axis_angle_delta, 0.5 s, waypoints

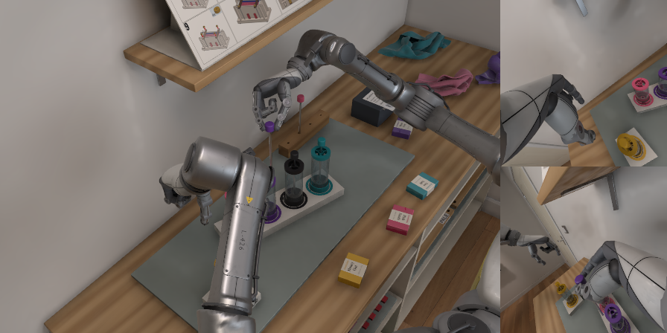R 654 31 374, -47 69 -54, 83 56 0, 6, tips 16 35 134, 17 65 135, 7 49 68, -11 46 60. L 639 304 344, 0 0 -100, -100 8 0, 41, tips 12 -12 134, 16 -90 136, 7 -47 80, -11 -43 71. Base. Camera 92 701 1084, 50 -52 -69, -76 -64 -6

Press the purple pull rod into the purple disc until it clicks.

right position: 3.2 -0.9 -1.0; rotation: -0.31 -0.54 -0.78 0.3; gripper: 0.0; thumb: 0.5 3.8 -1.9; index: 0.8 -4.0 -2.2; middle: 0.0 0.0 0.0; ring: 0.0 0.0 0.0
left position: 0.0 0.0 0.0; gripper: 4.1; thumb: 0.0 0.0 0.0; index: -0.1 0.0 0.0; middle: -0.1 0.0 -0.1; ring: 0.0 0.0 0.0
base: 0.0 0.0 0.0
